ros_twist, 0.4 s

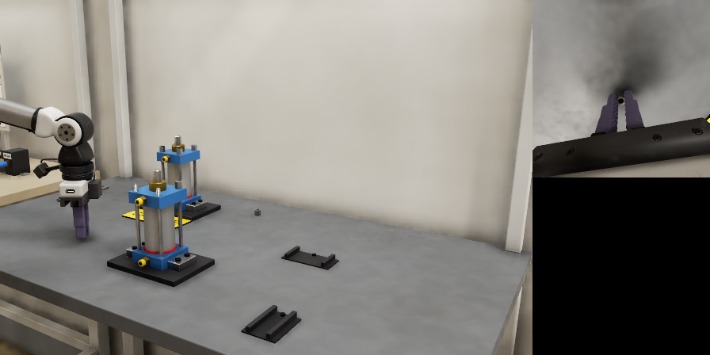R 558 40 18, 0 0 -100, 83 56 0, 12. Base. Camera -179 -897 430, 82 52 -25, 53 -85 0

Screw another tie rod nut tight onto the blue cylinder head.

twist: {linear: {x: -0.011, y: -0.053, z: 0.119}, angular: {x: -0.01, y: 0.02, z: 0.40}}
gripper: {position: 0.000}
cmd_vel: {linear: {x: 0.000, y: 0.000}, angular: {z: 0.000}}
